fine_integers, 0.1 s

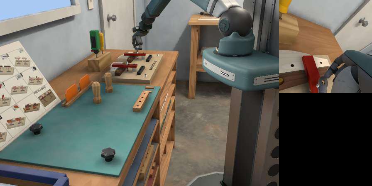R 250 -712 879, 2 0 -100, 18 -98 0, 9, tips 17 29 107, 18 63 108, 7 44 64. Base. Camera 671 857 1284, -24 -89 -39, -96 27 -3
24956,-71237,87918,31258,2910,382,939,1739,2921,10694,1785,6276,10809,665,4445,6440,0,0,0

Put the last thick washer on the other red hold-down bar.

24871,-71362,87712,31261,2942,320,0,1779,3152,10511,1836,5832,10588,665,4447,6429,2,2,2
